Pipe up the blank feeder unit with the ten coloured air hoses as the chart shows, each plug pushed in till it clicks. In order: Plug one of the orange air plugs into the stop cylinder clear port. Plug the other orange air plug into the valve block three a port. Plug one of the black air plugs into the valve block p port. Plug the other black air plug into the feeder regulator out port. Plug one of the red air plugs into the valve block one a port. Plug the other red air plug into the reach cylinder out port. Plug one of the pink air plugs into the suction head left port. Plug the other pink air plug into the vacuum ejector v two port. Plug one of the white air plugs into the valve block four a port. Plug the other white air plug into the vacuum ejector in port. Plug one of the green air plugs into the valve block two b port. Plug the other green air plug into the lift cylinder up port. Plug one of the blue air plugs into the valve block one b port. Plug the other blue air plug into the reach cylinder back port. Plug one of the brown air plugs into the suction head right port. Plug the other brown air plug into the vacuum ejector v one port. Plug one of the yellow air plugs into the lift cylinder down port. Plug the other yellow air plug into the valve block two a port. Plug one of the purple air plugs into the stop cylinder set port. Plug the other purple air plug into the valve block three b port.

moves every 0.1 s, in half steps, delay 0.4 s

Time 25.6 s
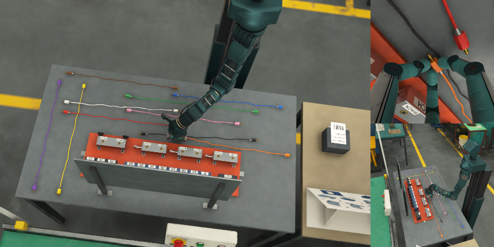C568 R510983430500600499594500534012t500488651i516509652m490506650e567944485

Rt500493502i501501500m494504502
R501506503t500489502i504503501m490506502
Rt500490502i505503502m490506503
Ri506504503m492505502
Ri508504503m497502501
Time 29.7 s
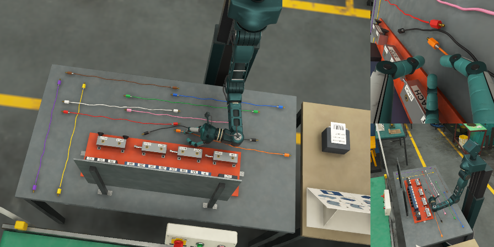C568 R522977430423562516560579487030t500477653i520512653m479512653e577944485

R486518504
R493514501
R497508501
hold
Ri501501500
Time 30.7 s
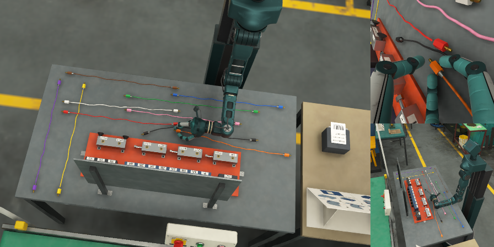C568 R512982436422562511561579491029t500477653i519511652m480511653e577945492

Rt500506500i499500500m501500500
Rt500506499m500500499
Rt500506500
Rt500506499
Rt500505500
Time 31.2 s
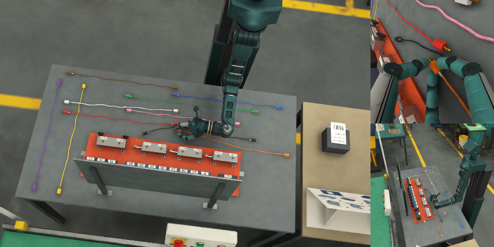C568 R512982437422562511561579491015t500487653i514508653m485509654e577945492

Rt500502500i499499500
Rt500507496i491495495m510494495
Rt500506496i491495496m509495496
hold
hold
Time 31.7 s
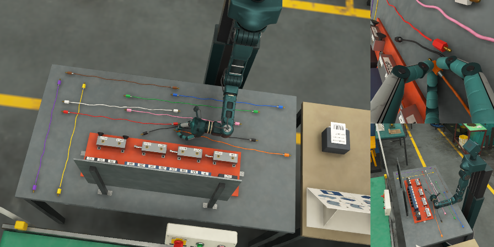C568 R512982437422562511561579491011t500494653i515508653m484509653e577945492

R496484500
R490466501499502497500
R486452501493506492500t500503499i494496497m506496497
R481446501486510483500t500504498i493496496m507496496
R474444502481512476500i491495496m508495496
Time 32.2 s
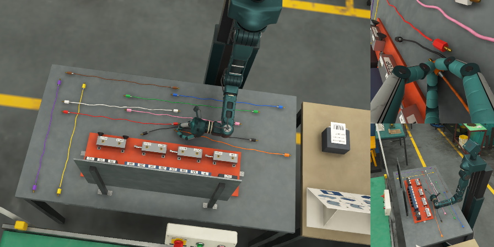C568 R512981437422562511561579491003t500498651i512507652m488507651e577945492

R468448500479514472500t500505497i490494495m509495495
R464454498479516472500t500506497i489494494m510494495
R462460499478516474500t500506496i488493493m511493494
R462466499478516474500t500507496i487493492m513493493
R461470501479516472500t500508495i486492491m513492492
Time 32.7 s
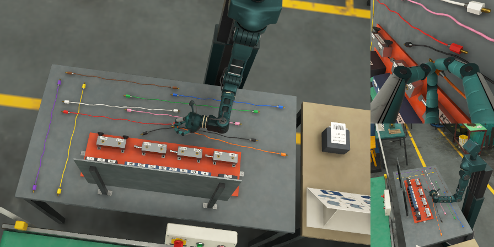C568 R506968437435576509572565476002t500498650i511507652m488507651e575945490

R459472500479516472500i485492491m514492491
R458476497479516472500t500509495i484491490m515491491
R459478496479516472500t500510494i483490489m516491490
R461478496480516470500m517490489
R462478495479516472500t500511493i481489488m518489488
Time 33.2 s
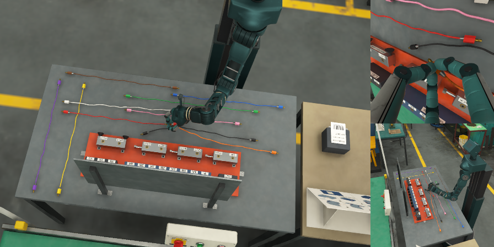C568 R497959437458591500580537453002t500499650i511506652m488507651e566942479

R462480490479516472500t500512492i480489486m519489487
R462482486479516472500i479488486m520488487
R463482484478516474500t500513492i479488485m521488486
R467482482473516478500t500514491i478487484m522487485
R469484478468514484500t500514490i477487483m523487483
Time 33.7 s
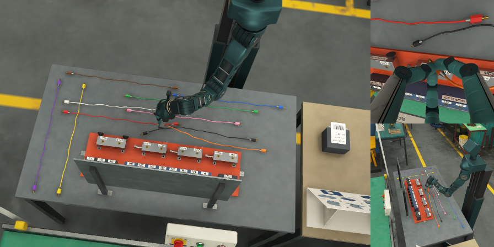C568 R487954434482597485578505437001t500500650i511506652m488507651e550936471

R471486475467514486500t500515490i476486482m524486483
R473490471468516484500t500516489i475486481m525486482
R473494467472516480500i474485480m526485481
R473502467478514474500t500517488i473485479m527485480
R476510469485510469500i472484478m527484479
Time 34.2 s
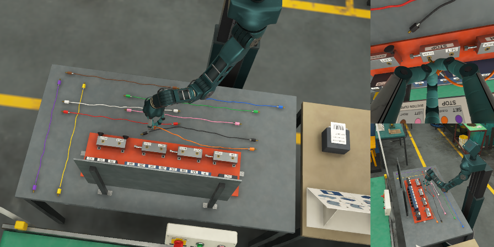C568 R478950428497592462567474430001t500500649i511506652m488507651e536929469

R481518473492508466500t500518487i472484477m528484478
R488528477494508465500
R492538482492508466500
R495550484488510473500
R496556486487510482500
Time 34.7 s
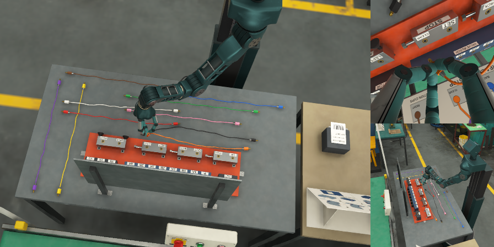C568 R473951420512584446550449430001t500501649i511506652m488507652e528923469

R499552490492506489500
R501540494
R501522498
hold
R500500500
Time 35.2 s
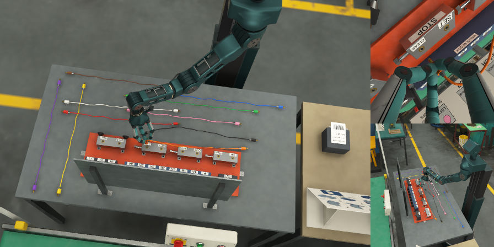C568 R471964415528573438529432433001t500501649i511506652m488507652e519915469

hold
hold
R501506498497500498500
R501512498495498497500
R500512500
R500508500498500499500
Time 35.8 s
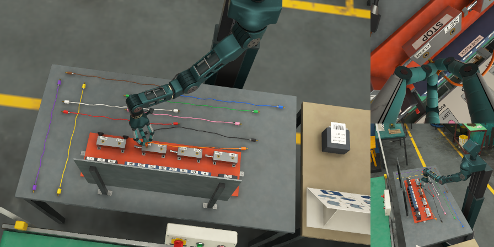C568 R471967414528573437529432433001t500501649i511506652m488507652e519915469

R500508500
R500508500
R500506500
R500504500
R500502500
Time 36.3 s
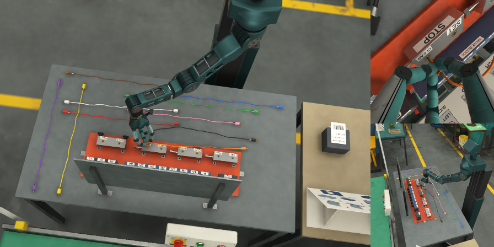C568 R471969414529571436528429435001t500501649i511506652m488507652e518914469

hold
hold
hold
R501504498
R501508498
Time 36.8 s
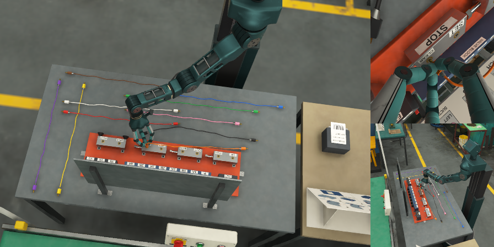C568 R471970414529571436528429435002t500501649i511506652m488507652e518914469

R501512498
R501512498
hold
hold
R501504498
R501500498
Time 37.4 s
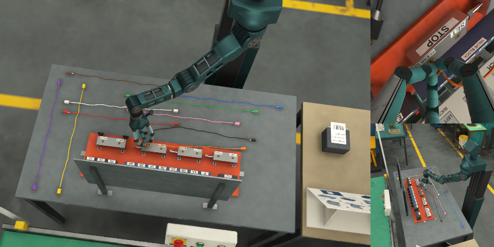C568 R471971414529571435528429435002t500501649i511506652m488507652e518914469

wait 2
R500500500
Rt500509493i479488485m521488485
Rt500492500i494497495m506496495
Rt500482503i505503500m495503500
Rt500480504i507504501m493504501
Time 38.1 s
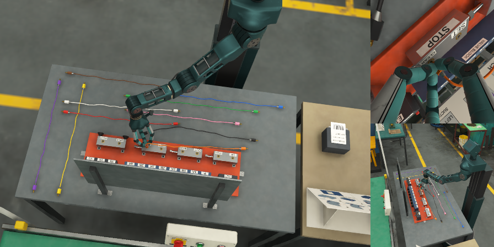C568 R471971414529571436528429435002t500501649i511506652m488507652e518914469

Ri508505502m492504502
Rt500490502i505503501m496503501
Rt500491503i501501501m499501501
R500504500t500490503
R500502500t500489504
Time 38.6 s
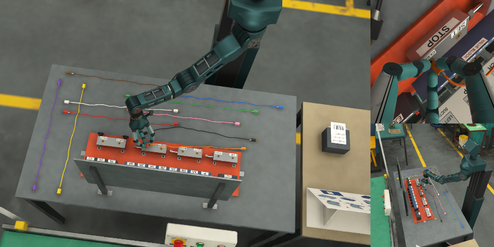C568 R471971414529571435528429435019t500486650i517510652m483510652e518914469

R500500500503500499500t500488504
R501498498511500504500t500488504
R503500495520500509500t500489504
R506500490527500513500
R509500489531502515500t500491503
R507498488532502516500
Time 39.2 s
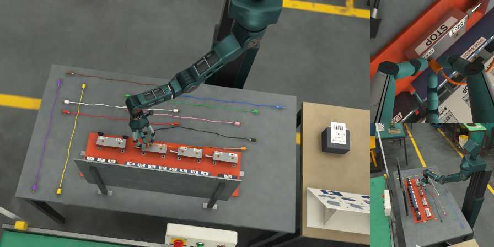C568 R471970414529572437528430434024t500481651i518511653m481511653e519914468

R506500490532500513500
R505500491526500510500t500496502
R504500493520500509500
R502500497512500507500t500500501
Rt500501500
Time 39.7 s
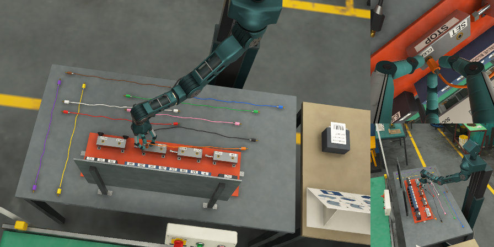C568 R472969412518588457535453419028t500475653i518510653m482511653e522912459

Rt500502499
Rt500508498i496498499m503498499
Rt500510498i495497499m505497499
Ri495497500m505497500
Rt500506499i496498500m504498500
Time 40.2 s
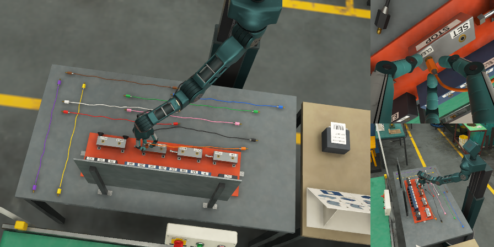C568 R473969411513594468537466414029t500474655i518510653m482511653e523910455

Rt500505500i496498500m504498500
Rt500505500i495497500m504497500
Rt500501499i498499499m501499499
R501500498t500509495i487492492m512493493
Rt500519489i476486482m523487483
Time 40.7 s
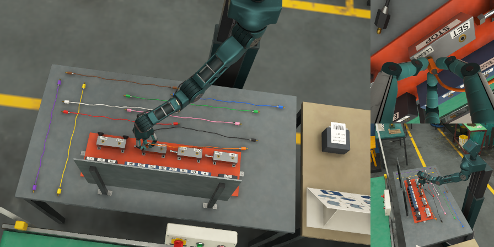C568 R473969411513594468537466414013t500485653i513507653m487508653e523910455

Rt500525484i470482475m530483476
Rt500524485
R501500498502500501500i471483477m528484478
R502504497
R502508497502500501500
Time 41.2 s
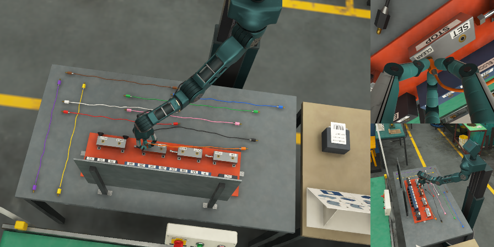C568 R473970411513594469537466414009t500487652i511506652m489506651e523910455

R502512497
R502518497
R503520495
R503524495
R503526495
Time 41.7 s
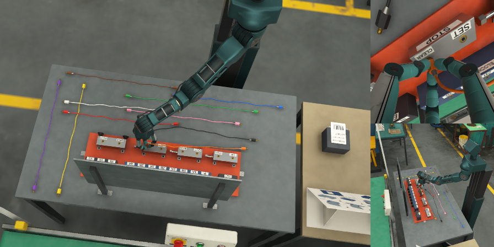C568 R473970411512594470538467413008t500488651i511506652m489506651e523909455

hold
hold
R503510495
R502504497
R502498497
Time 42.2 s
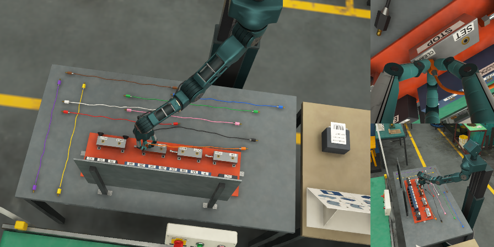C568 R473972411512594470538467413008t500488651i511506652m489506651e523909454

R501494498
hold
R501494498
hold
hold
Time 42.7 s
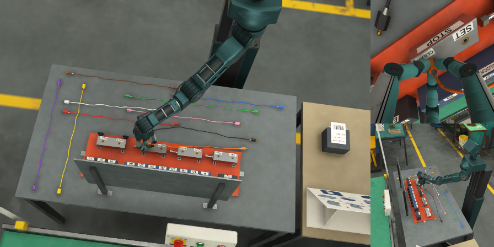C568 R473971411513595470538468413008t500488651i511506652m489506651e523910454

R501500498
R501508498t500518490i477487484m522487485
Rt500506497i492495496m508495496
Rt500499500i501500500m499500500
Rt500499500
Rt500498500i501501500m499501500
Rt500498500i501501500m498501500
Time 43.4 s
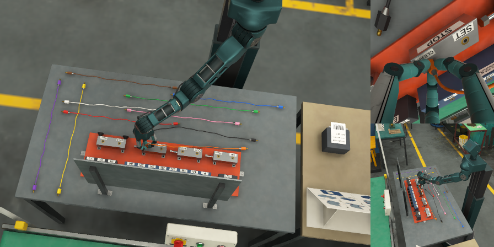C568 R473971411512594470538467413009t500487651i511506652m489506652e523909454

Rt500494501i504503500m496502500
Rt500492501i505503499m496502500
Rt500491502i504502500m496502500
R502506501t500491503m498501501
Rt500491504
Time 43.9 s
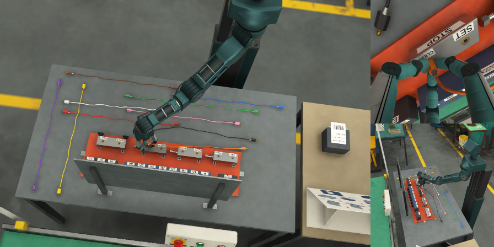C568 R473972411513594470538467413015t500485651i514508652m486508652e523909454

Rt500490504m499501501
Rt500490504
Rt500489504
Rt500489504
R500506504t500485504i503501500m498501500
R497490510t500484504
R496470516t500485504m498501500
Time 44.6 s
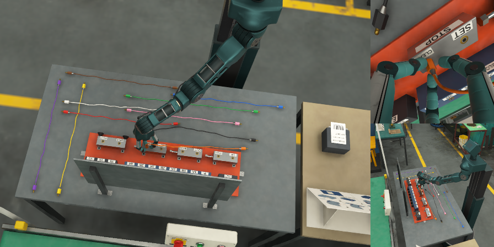C568 R473971410512594469538467414023t500482651i518510652m482510653e523909454

R502450522499502502500t500491502
R509438521495502504500t500506499
R514450517488500514500t500510498
R517468511480500523500
R521474512478500527500t500505499
R524470511477500529500
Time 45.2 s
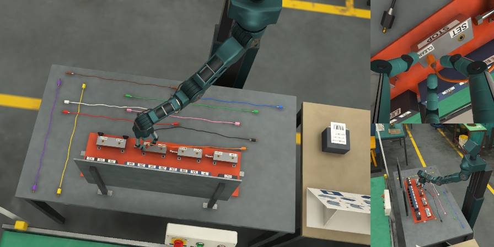C568 R472965413512594469537467413037t500466655i520512652m480511653e524911456

R533466511476502528500
R541460513473502524500
R551454515470500520500
R560452515469498519500
R572450515469498519500
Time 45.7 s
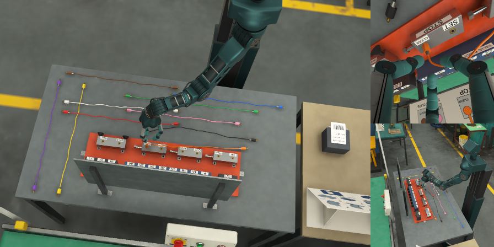C568 R477953416490587452545461420030t500476653i520512652m480512653e538929467

R579448514470498517500
R580450512472498517500
R572458510475498516500
R560468508482498513500
R543476505488500509500
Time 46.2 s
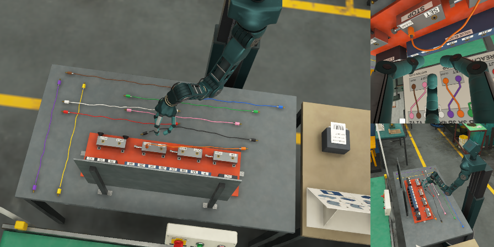C568 R493940420475568431554450432030t500476653i520512652m480512653e554940479

R522486501
R507496499
hold
hold
hold
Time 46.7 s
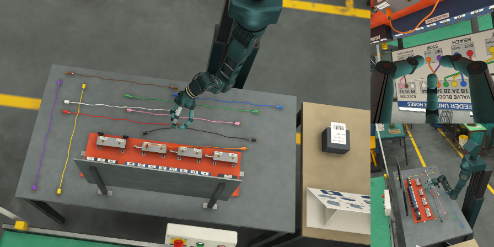C568 R508930422468551420561447441030t500476653i520512652m480512653e566944486

B500500501
B500500510
B500500523
R501500498 B500500531
B500500525
